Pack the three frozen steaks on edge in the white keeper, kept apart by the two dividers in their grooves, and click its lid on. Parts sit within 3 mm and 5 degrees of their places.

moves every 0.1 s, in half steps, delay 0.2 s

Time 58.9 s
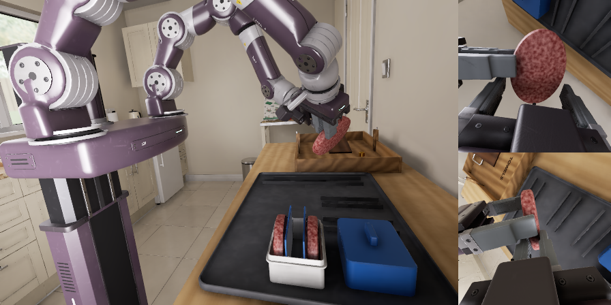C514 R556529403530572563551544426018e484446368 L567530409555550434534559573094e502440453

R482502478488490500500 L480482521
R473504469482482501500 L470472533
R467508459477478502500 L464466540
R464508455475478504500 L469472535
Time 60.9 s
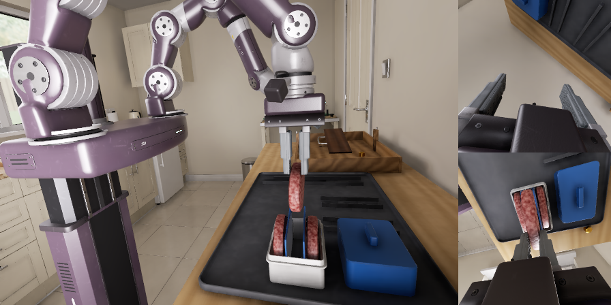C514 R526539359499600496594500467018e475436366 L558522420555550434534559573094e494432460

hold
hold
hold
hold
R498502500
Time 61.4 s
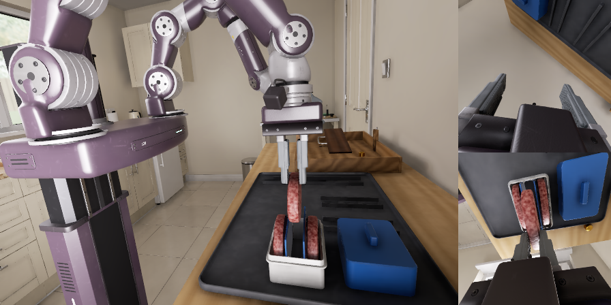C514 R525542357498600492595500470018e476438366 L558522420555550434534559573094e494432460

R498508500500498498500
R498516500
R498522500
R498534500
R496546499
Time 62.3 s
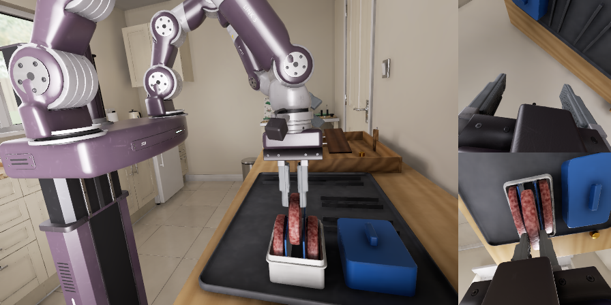C514 R525554357498600492596499471018e481445365 L558522420555550434534559573094e494432460

R498518500
R496510499500500500510
R496502499500500500503
R498496502
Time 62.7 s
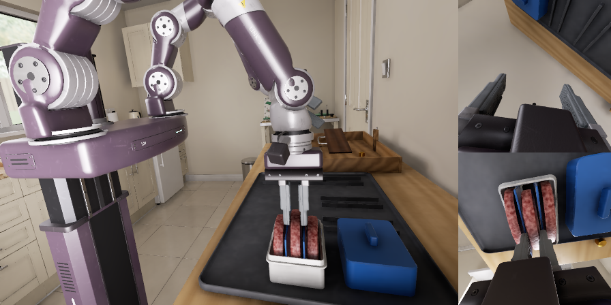C514 R525562357499600492596499472018e484450365 L558522420555550434534559573094e494432460

R498486502502500500500
R500474502504502499500
R501468504509502498500
R501472506513502496500
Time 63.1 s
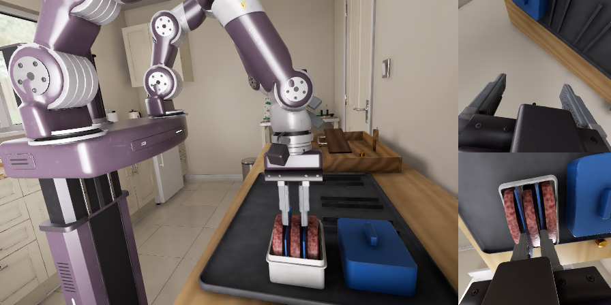C514 R525561357499600493596499472021e484449365 L558522420555550434534559573094e494432460

R499482504
R500492502504502499500
hold
R498500500500500500500
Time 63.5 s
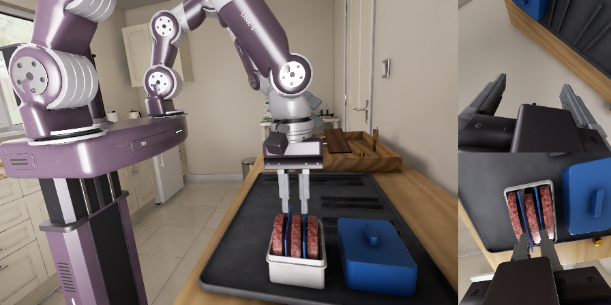C514 R526556358501600499596499471021e481445363 L558522420555550434534559573094e494432460

hold
hold
hold
hold
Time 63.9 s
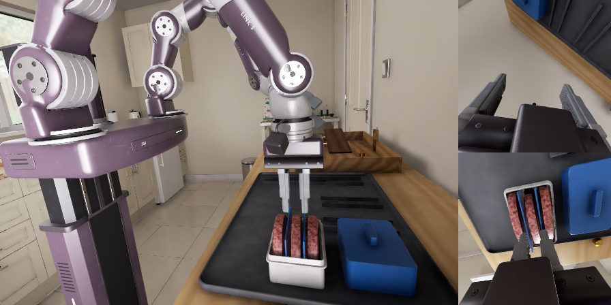C514 R526556358501600500595499470021e481445363 L558522420555550434534559573094e494432460

hold
hold
hold
hold
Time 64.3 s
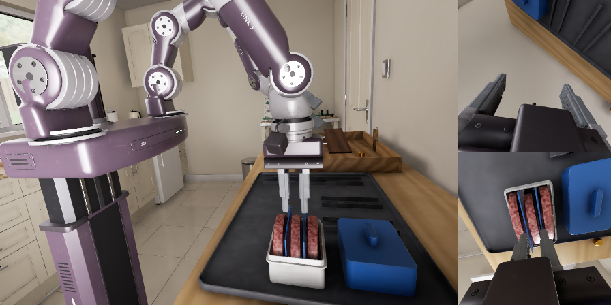C514 R526556358501600500595499470021e481445363 L558522420555550434534559573094e494432460

hold
hold
hold
hold
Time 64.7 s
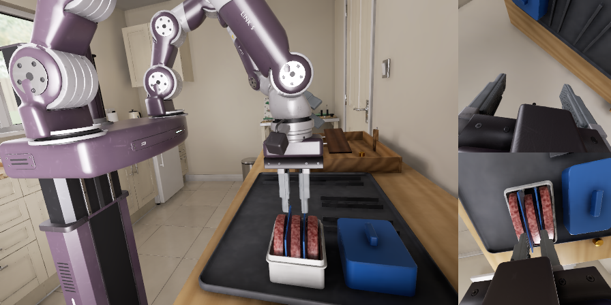C514 R526556358501600500595499470021e481445363 L558522420555550434534559573094e494432460

hold
hold
hold
hold
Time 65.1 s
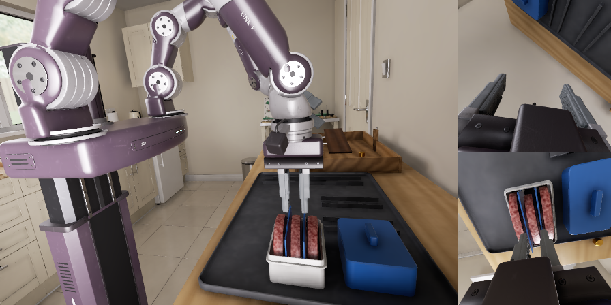C514 R526556358501600500595499470021e481445363 L558522420555550434534559573094e494432460

hold
hold
hold
hold
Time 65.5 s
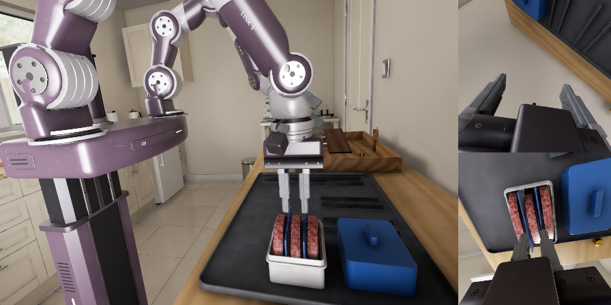C514 R526556358501600500595499470021e481445363 L558522420555550434534559573094e494432460

hold
R488506512500502500478
R477516524500506502500
R472520529500508502500
R473520528500508502500
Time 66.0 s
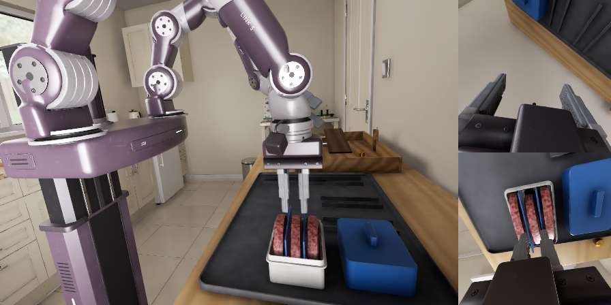C514 R525556359501600500595499470017e481445364 L558522420555550434534559573094e494432460

R483516517
R491512506
R496510499
R498508498
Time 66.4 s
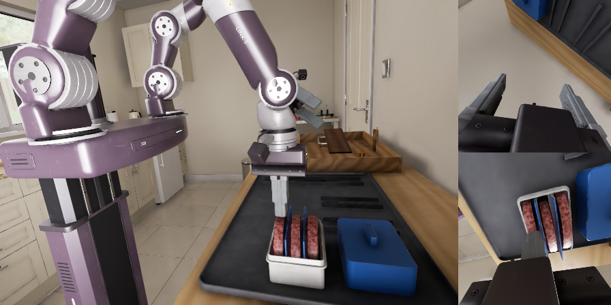C514 R520561365499600500594500465000e481447367 L558522420555550434534559573094e494432460

R497502495500494500500
R493502493500488500500
R494502489500486500500
R494502487500484500500
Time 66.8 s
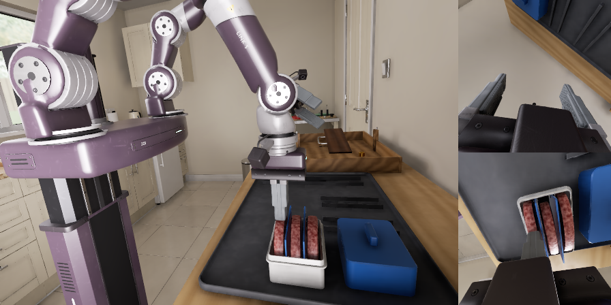C514 R520562364499600500594500467000e482448367 L558522420555550434534559573094e494432460

R494502489500488500500
R495500493500492500500
R496494497
R501488496500500500500
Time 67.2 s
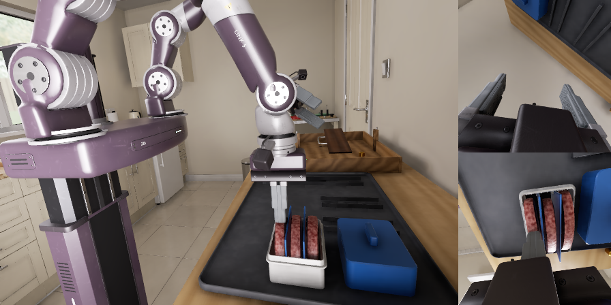C514 R520562362500600500597500476000e482447365 L558522420555550434534559573094e494432460

R523488488500514500500
R540494481500526498500
R531502485500520498500
R509506494
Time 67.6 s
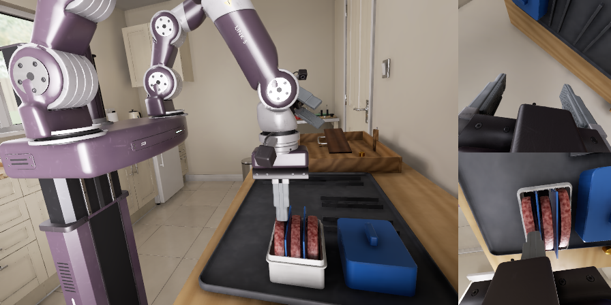C514 R521561361499600500596500474000e482447365 L558522420555550434534559573094e494432460

R498508500
R498506502
R499502504500494500500
R501502508500488500500
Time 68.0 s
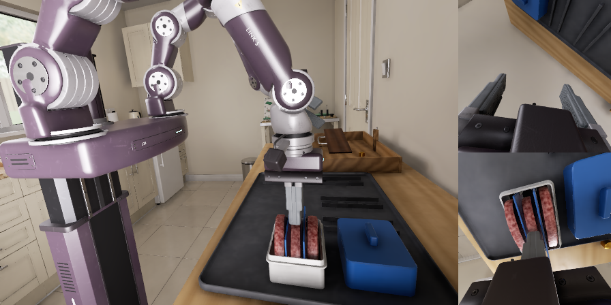C514 R526562359500600500594500465000e484450363 L558522420555550434534559573094e494432460

R502502511500486500500
R502502513500486500500
R501502508500488500500
R497502504500490500500
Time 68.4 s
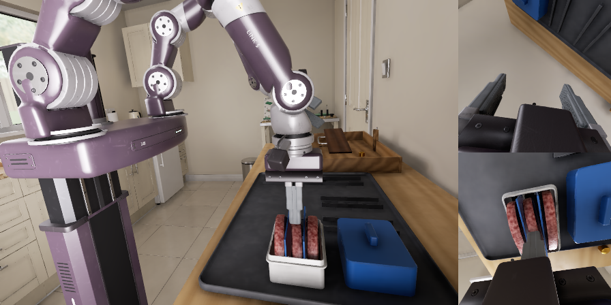C514 R526562360500600500596500472000e484450364 L558522420555550434534559573094e494432460

R498494502
R502488500
R525488494500504498500
R546494492500508498500
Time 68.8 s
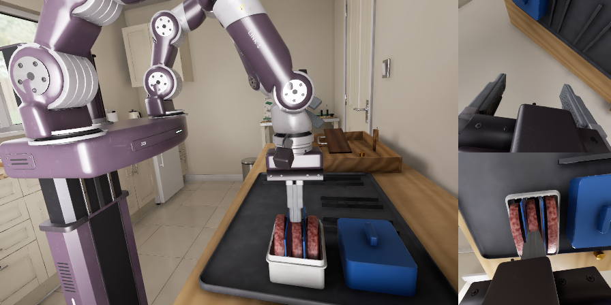C514 R527562361500600500598500478000e484450365 L558522420555550434534559573094e494432460

R534502494
R513506498
R500508500500500500500
R496506499
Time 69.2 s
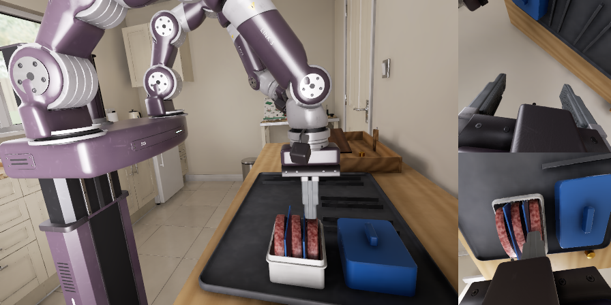C514 R534561360500600500597500475000e487452365 L558522420555550434534559573094e494432460

R495502495500506500500
R496500491500512500500
R494502489500514500500
R494502487500514500500
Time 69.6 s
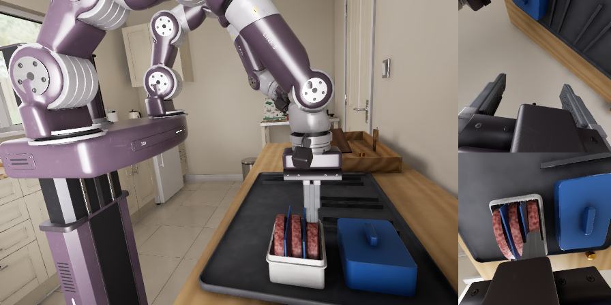C514 R534562360500600500596500473000e488454364 L558522420555550434534559573094e494432460

R494502491500512500500
R495500495500508500500
R496494497500504500500
R496486499
